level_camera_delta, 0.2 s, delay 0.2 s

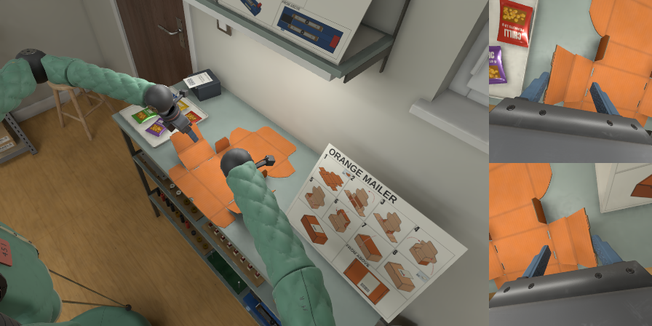R 28 836 583, 23 94 25, 64 5 -76, 80. L -211 837 846, 28 94 21, 70 -5 -71, 80. Base. Camera 948, 0 77 64, 100 0 0

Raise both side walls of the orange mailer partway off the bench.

R465465540500500500499 L537464462500500500499 B500500500
